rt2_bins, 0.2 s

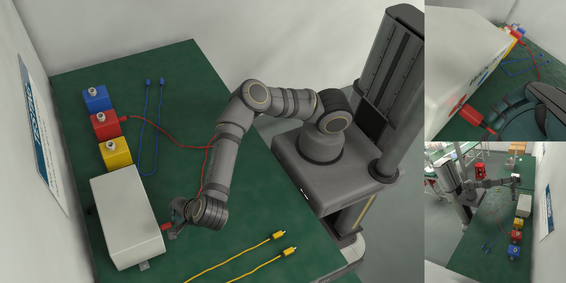R 566 74 46, 24 0 -97, 0 -100 0, 18, tips 13 24 105, 17 55 105, 3 55 105. Base. Camera 651 544 940, -25 -59 -77, -92 40 -1

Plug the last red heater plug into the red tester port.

0 128 127 127 126 128 128 232 128 130 128 128 126 128 128 126 128 128 128 128
